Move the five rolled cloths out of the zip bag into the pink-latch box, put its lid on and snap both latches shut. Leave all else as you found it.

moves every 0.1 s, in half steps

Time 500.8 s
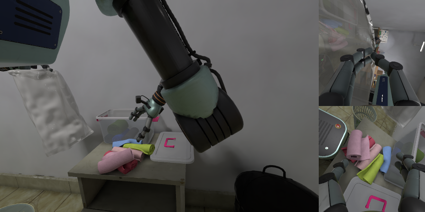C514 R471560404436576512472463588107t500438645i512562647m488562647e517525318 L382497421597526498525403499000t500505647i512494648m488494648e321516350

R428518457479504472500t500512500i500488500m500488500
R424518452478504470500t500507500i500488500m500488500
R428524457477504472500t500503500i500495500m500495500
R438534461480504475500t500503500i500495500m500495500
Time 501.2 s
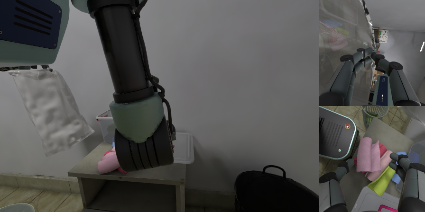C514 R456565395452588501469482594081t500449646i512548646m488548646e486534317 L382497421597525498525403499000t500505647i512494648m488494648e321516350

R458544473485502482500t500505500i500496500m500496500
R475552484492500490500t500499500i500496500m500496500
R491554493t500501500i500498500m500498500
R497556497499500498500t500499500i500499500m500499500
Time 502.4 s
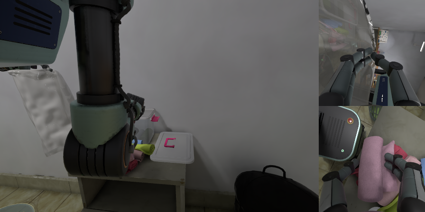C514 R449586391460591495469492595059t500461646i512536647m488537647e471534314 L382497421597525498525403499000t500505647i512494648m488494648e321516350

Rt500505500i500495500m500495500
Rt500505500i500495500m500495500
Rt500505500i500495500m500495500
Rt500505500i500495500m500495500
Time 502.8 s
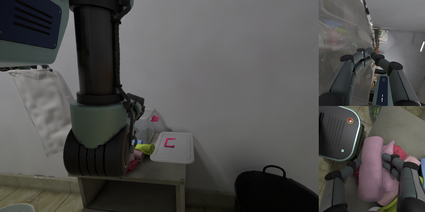C514 R449585391460591495469492595046t500467646i512530647m488532647e471534314 L382497421597525498525403499000t500505647i512494648m488494648e321516350

Rt500505500i500495500m500495500
Rt500505500i500495500m500495500
Rt500505500i500495500m500495500
Rt500506500i500495500m500494500
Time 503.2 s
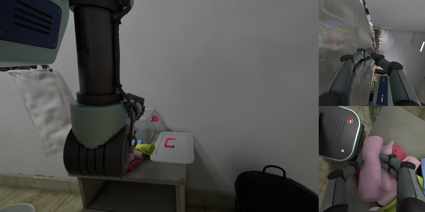C514 R449585391460591495469492595035t500473646i512524647m488527647e471534314 L382497421597525498525403499000t500505647i512494648m488494648e321516350

Rt500506500i500495500m500494500
Rt500506500i500495500m500494500
Rt500506500i500495500m500494500
Rt500506500i500495500m500494500
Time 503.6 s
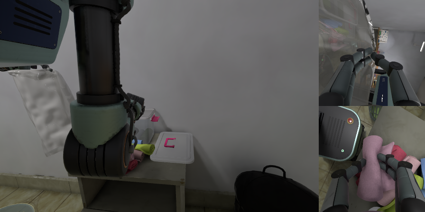C514 R449585391460591495469492595023t500480646i512519647m488521647e471534314 L382497421597525498525403499000t500505647i512494648m488494648e321516350

Rt500506500i500495500m500494500
Rt500506499i500494499m500493499
Rt500507499i500494499m500493499
Rt500507499i500494500m500493499
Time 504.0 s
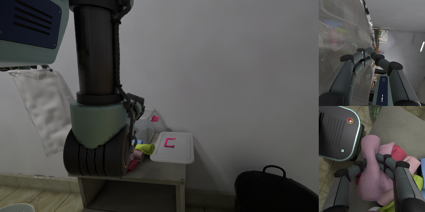C514 R449585391460591495469492595015t500484646i512515647m488517647e471534314 L382497421597525498525403499000t500505647i512494648m488494648e321516350

Rt500502499i500494500m500493499
Ri500493499m500497499
Ri500492499
Ri500492499
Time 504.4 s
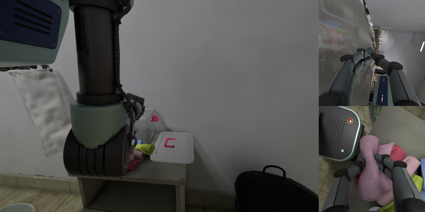C514 R449585391460591495469492595015t500482647i512511648m488516648e471534314 L382497421597525498525403499000t500505647i512494648m488494648e321516350

Ri500492499
Ri500491499
Rt500506498i500495498m500496499
Rt500511496i500492496m500492497
Rt500515494i500489494m500489496
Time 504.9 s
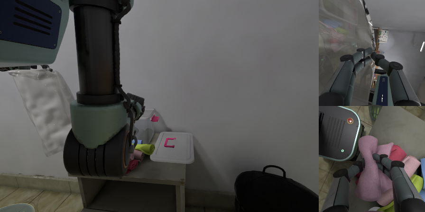C514 R449585391460591495469492595012t500482647i512508648m488514647e471534314 L382497421597525498525403499000t500505647i512494648m488494648e321516350

Rt500516494
R502484499499506503500
R503460501498514507500
R506434511495524510500
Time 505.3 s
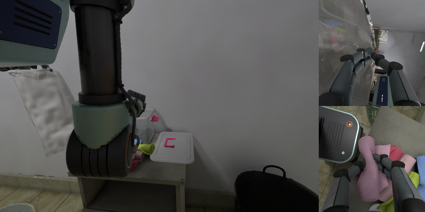C514 R449582391458591496473492596011t500483646i512509648m488513646e473534314 L382497421597525498525403499000t500505647i512494648m488494648e321516350

R510418522494528513500
R513408536494528513500
R515410546494526513500
R516412554495526510500
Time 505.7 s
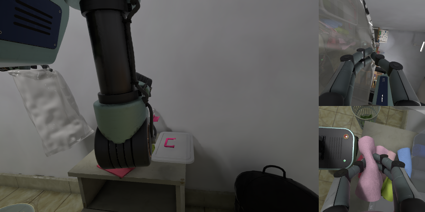C514 R452563399449586502495494600010t500483646i512509648m488513646e481534320 L382497421597525498525403499000t500505647i512494648m488494648e321516350

R519416555495526510500
R519416555495526510500t500513495
R517418551494524513500
R515426546495520510500
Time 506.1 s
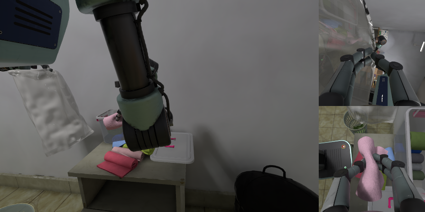C514 R455548409445583508511498599010t500483646i512509648m488513647e491532332 L382497421597525498525403499000t500505647i512494648m488494648e321516350

R511442534497516508500
R506464521498510505500
hold
hold
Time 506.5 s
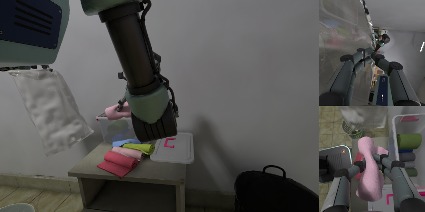C514 R456540415442581510518500598010t500484646i512509648m488513647e495530339 L382497421597525498525403499000t500505647i512494648m488494648e321516350

hold
R501498497500502500500
hold
R502498506
R506500528502500499500
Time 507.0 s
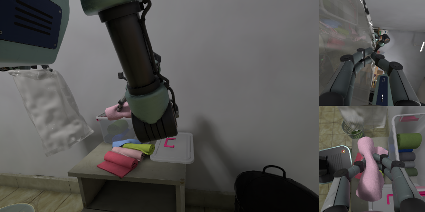C514 R456540415442581511519500598010t500484646i512509648m488513646e495530339 L382497421597525498525403499000t500505647i512494648m488494648e321516350

R510500554504500499500
R514500578504502499500
R518500594504502499500
R520500599506502498500
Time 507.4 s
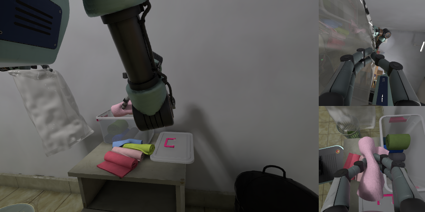C514 R459540430443581513519498598010t500484646i512509648m488513647e494526350 L382497421597525498525403499000t500505647i512494648m488494648e321516350

R519500602506502498500
R518502598507502495500
R520510597508502493500
R516532588510504486500
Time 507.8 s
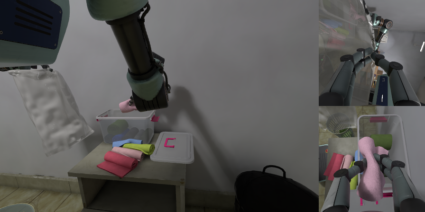C514 R463542451445582516519494598010t500484646i512509648m488513647e492517366 L382497421597525498525403499000t500505647i512494648m488494648e321516350

R513558574509504478500
R508580550510506469500
R503592531510506464500
R500596517510506464500
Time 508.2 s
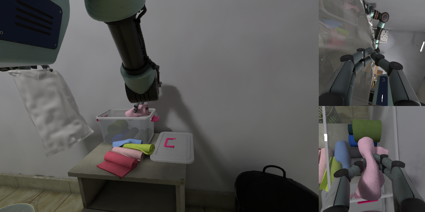C514 R465557463462590522520485597010t500484646i512509648m488513647e484514371 L382497421597525498525403499000t500505647i512494648m488494648e321516350

R501590515511506466500
R501578508507506474500
R501564504504504482500
R500550500501504487500
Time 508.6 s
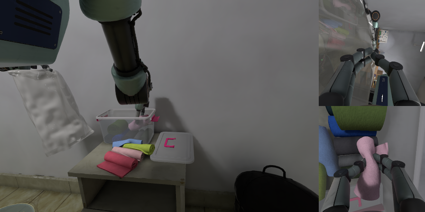C514 R465573466480594527519477595010t500484646i512509648m488513647e478514370 L382497421597525498525403499000t500505647i512494648m488494648e321516350

R501540497500502489500t500512495i500489495m500492497
R500522496499502496500t500504497i500498497m500500498
R500504494497500499500t500491499i500514499m500512500
R499496492496500501500t500483500i500522499m500519500
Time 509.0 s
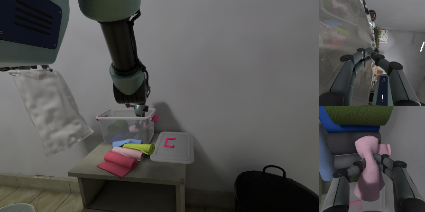C514 R465579465484595526519478596016t500481645i512513647m488517646e477514371 L382497421597525498525403499000t500505647i512494648m488494648e321516350

R499496492496500501500t500483500i500523499m500518500
R500496494496500501500t500489500i500514500m500511500
R500496494496500500500t500496500i500506500m500504500
R499494492496500500500i500501500
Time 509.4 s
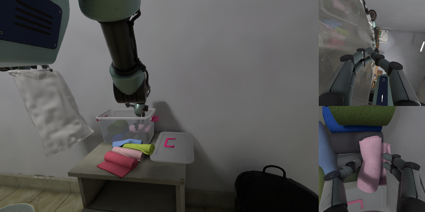C514 R465579464483596523519480596050t500466645i512533646m488533647e477514371 L382497421597525498525403499000t500505647i512494648m488494648e321516350

R501488491496500501500
R503464490493500505500
R504438488490500508500
R505410485490500512500
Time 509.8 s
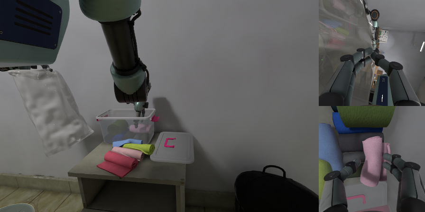C514 R465572462481596519520485597050t500465645i512533646m488533647e477513372 L382497421597525498525403499000t500505647i512494648m488494648e321516350

R507396480487498518500
R508390476490498530500
R506398470494498541500
R501416451497498544500
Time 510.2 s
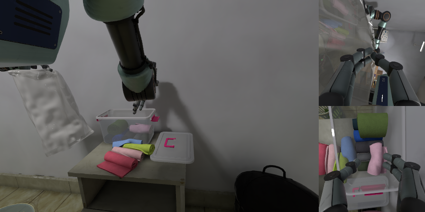C514 R466554458467593513521494598050t500466645i512533646m488533647e485513372 L382497421597525498525403499000t500505647i512494648m488494648e321516350

R493438430498496539500t500499500i500501500m500502500
R481468409500498528500
R474492397500498517500m500501500
R471506389500500511500i500501500
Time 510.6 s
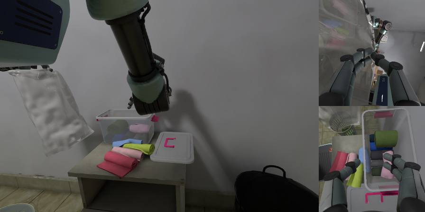C514 R462543441445583512520499598052t500465645i512534646m488534647e493522359 L382497421597525498525403499000t500505647i512494648m488494648e321516350

R474508390501500508500
R481518394502498506500
R494534406503496501500
R521560432503494490500
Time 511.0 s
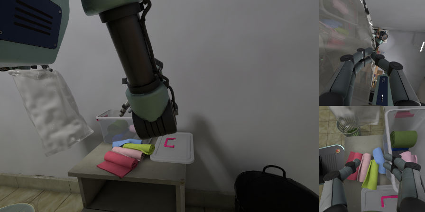C514 R458547420443581513519498598052t500465645i512534646m488534647e495530339 L382497421597525498525403499000t500505647i512494648m488494648e321516350

R546580463503494480500
R558590483505494474500
R557588487505494474500
R546572487505494479500
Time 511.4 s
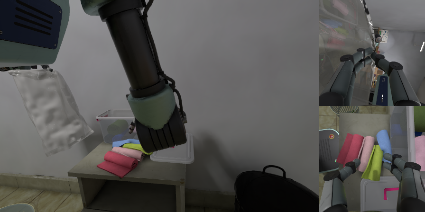C514 R469564415455588514514492599052t500465645i512534646m488534647e498531329 L382497421597525498525403499000t500505647i512494648m488494648e321516350

R536552488504496483500
R519528495503498490500
hold
R500498500
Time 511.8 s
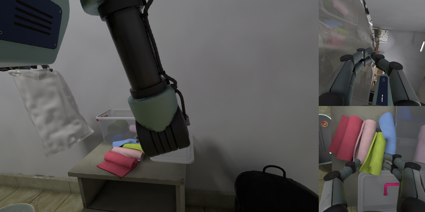C514 R474572413462591514511489599052t500465645i512534646m488534647e499531326 L382497421597525498525403499000t500505647i512494648m488494648e321516350

hold
hold
hold
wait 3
R499518509500498500500
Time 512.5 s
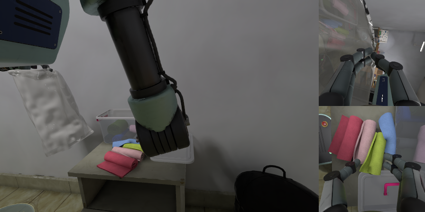C514 R474572413462591515512489599052t500465645i512534646m488534647e499531326 L382497421597525498525403499000t500505647i512494648m488494648e321516350

R500540517
R500554523500498500500
R501556521500498500500
R500552517500498500500
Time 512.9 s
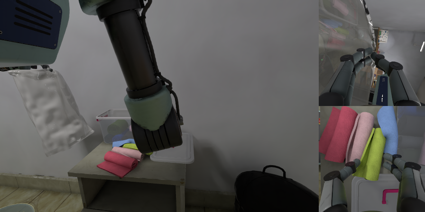C514 R474580417462591514510490599052t500465645i512534646m488534647e496532330 L382497421597525498525403499000t500505647i512494648m488494648e321516350

R500546511
R500540506
R500536504
R501524502
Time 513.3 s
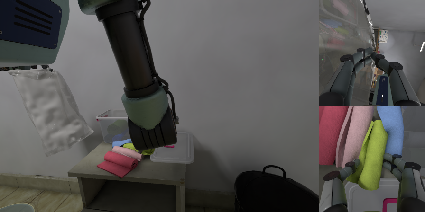C514 R473590420461591513509490599053t500464645i512534646m488534647e494531333 L382497421597525498525403499000t500505647i512494648m488494648e321516350

hold
Rt500504501i500495500m500495500
hold
Rt500504501m500495500
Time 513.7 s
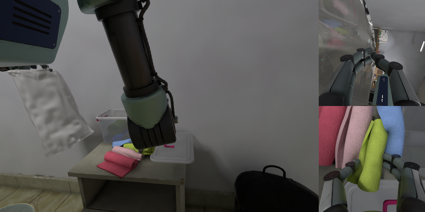C514 R473590420461591512509491599048t500466645i512531646m488531647e494531333 L382497420597525498525403499000t500505647i512494648m488494648e321516350

Rt500504500i500495500m500495500
Rt500505500i500495500m500495500
Ri500495500m500495500
Ri500495500m500495500
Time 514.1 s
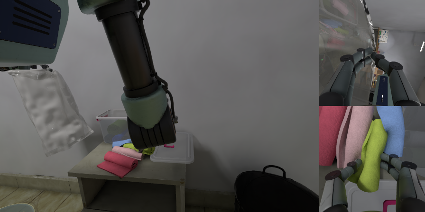C514 R473590420461591512509491599039t500469645i512526646m488526647e494531333 L382497420597525498525403499000t500505647i512494648m488494648e321516350

Rt500504501i500495500m500495500
Ri500495500m500495500
Rt500504501i500495500m500495500
Rt500504500i500495500m500495500
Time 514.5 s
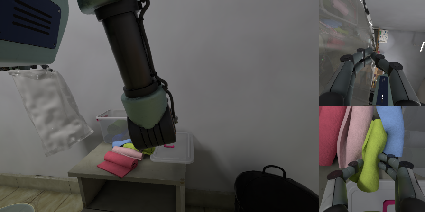C514 R473590420461591512509491599032t500472645i512522647m488521647e493531333 L382497420597525498525403499000t500505647i512494648m488494648e321516350

Rt500504500i500495500m500495500
Rt500504500i500495500m500495500
Ri500495500m500494500
Rt500499501i500494500m500494500
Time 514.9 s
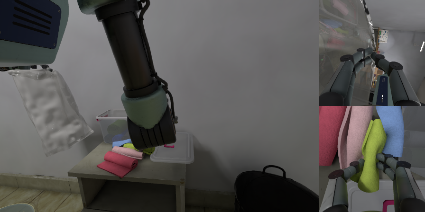C514 R473591420461591513510490599023t500476645i512517647m488516647e493531333 L382497420597525498525403499000t500505647i512494648m488494648e321516350

Ri500494500m500493500
Ri500493499m500493499
Ri500492499m500492499
Ri500492499m500492499
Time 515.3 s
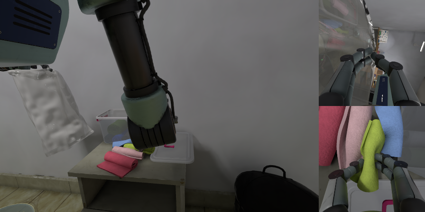C514 R473591420461591513510490599020t500475645i512512648m488512648e493531333 L382497421597525498525403499000t500505647i512494648m488494648e321516350

Ri500492499m500492499
Rt500499500i500492498m500496498
Ri500491498
hold
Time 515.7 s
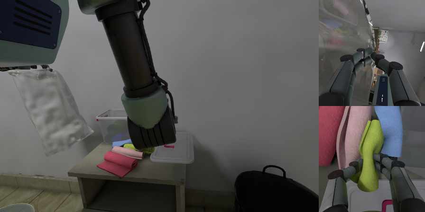C514 R473591420461591513510489599018t500474645i512508648m488510648e493531333 L382497421597525498525403499000t500505647i512494648m488494648e321516350

Ri500496498m500496498
Rt500504500i500494497m500493498
Rt500508498i500491495m500490496
Rt500510497i500489494m500488495
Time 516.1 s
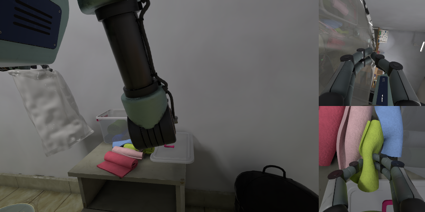C514 R473591420461591513510490599016t500475645i512507648m488509647e493531333 L382497420597525498525403499000t500505647i512494648m488494648e321516350

Ri500489495
R507494491
R518474485
R516446479499500503500
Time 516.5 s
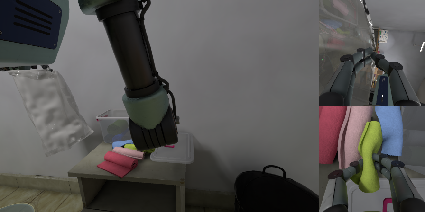C514 R475589419462591513509490599014t500476644i512507647m488508647e495531332 L382497421597525498525403499000t500505647i512494648m488494648e321516350

R500420477498504511500
R483400477497506514500
R472394483495506515500
R467390493495504515500
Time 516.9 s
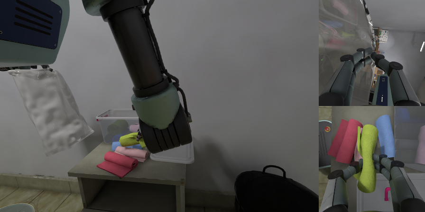C514 R472570415455588512514493599014t500476644i512507647m488507647e501531329 L382497420597525498525403499000t500505647i512494648m488494648e321516350

R468390499495504515500
R468388499497504514500
R465388498497506514500
R469402497497504514500
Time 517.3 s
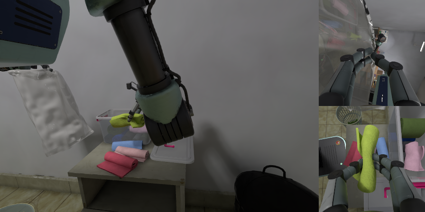C514 R465548415447584512517497598014t500476644i512506647m488507647e503529334 L382497421597525498525403499000t500505647i512494648m488494648e321516350

R474418499496504512500
R485446499m500491496
R493474498
R499492498501500502500t500509498
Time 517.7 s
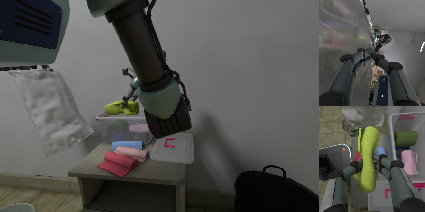C514 R462536415443582511519500598014t500476644i512506647m488507647e502528339 L382497421597525498525403499000t500505647i512494648m488494648e321516350

hold
hold
hold
hold
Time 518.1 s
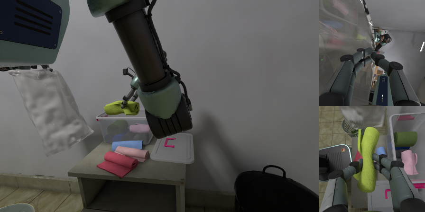C514 R462536415443581511519500598014t500476644i512506647m488507647e503528339 L382497421597525498525403499000t500505647i512494648m488494648e321516350

hold
hold
hold
hold
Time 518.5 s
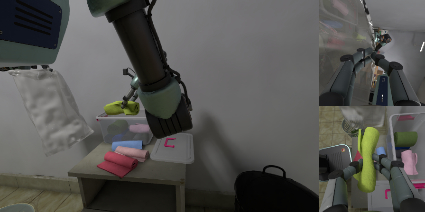C514 R462536415443581511519500598014t500476644i512506647m488507647e503528339 L382497421597525498525403499000t500505647i512494648m488494648e321516350

R504498526498500501500
R509498559496500501500
R512498589496500500500
R516500605494500500500
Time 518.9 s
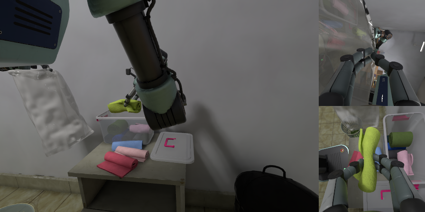C514 R463536425442581509519502598014t500476644i512506647m488507647e500525349 L382497421597525498525403499000t500505647i512494648m488494648e321516350

R518502609494500500500
R517510607492500497500
R512538589489500489500
R507566570485498482500
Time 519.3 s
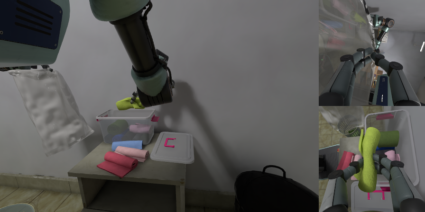C514 R466540446444583503518509598014t500475645i512506647m488507647e494514369 L382497421597525498525403499000t500505647i512494648m488494648e321516350

R504594539482496475500
R500602513481496471500
R497602499481498473500
R497596497484498474500
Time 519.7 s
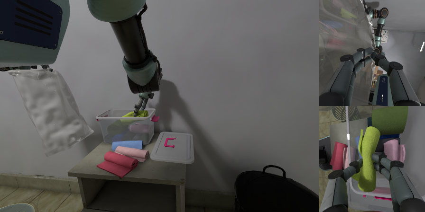C514 R467560451459590488517520596014t500475645i512505647m488507647e486506378 L382497421597525498525403499000t500505647i512494648m488494648e321516350

R499584496489496476500
R499570496497496480500
R499558496503498484500
R498550494508500488500
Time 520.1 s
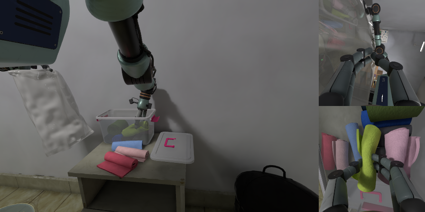C514 R466576451472594483518522596014t500475645i512505647m488506647e481500383 L382497421597525498525403499000t500505647i512494648m488494648e321516350

R499536498510500492500t500508498i500496497m500496497
R503516501507500495500t500501500i500510500m500509500
R501498504t500493500i500523500m500522500
R501494504t500491500i500525500m500524500
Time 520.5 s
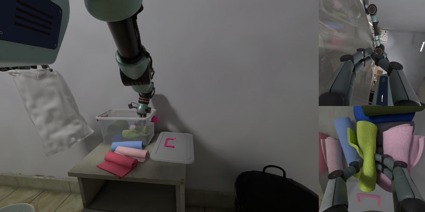C514 R467580451476596487518518597025t500473645i512515647m488516647e480501382 L382497421597525498525403499000t500505647i512494648m488494648e321516350

R501496504502500499500t500491500i500521499m500521499
R501496504504500499500t500496501i500510500m500510500
R501494504m500503500
R501494504503500501500
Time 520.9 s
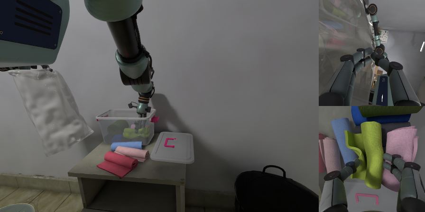C514 R467580453476596488518516597051t500465646i512534647m488534646e480501383 L382497421597525498525403499000t500505647i512494648m488494648e321516350

R504476505505500502500t500501500
R508450503507500502500
R511420507510502505500
R512398508512502510500
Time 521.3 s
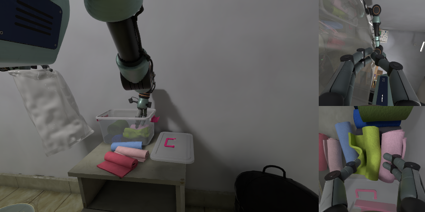C514 R468571455475596493518512598050t500466646i512534647m488533646e481505379 L382497421597525498525403499000t500505647i512494648m488494648e321516350

R513390506516502520500
R513390500519502533500
R502404478519502540500
R484424451517502539500t500499500m500501500
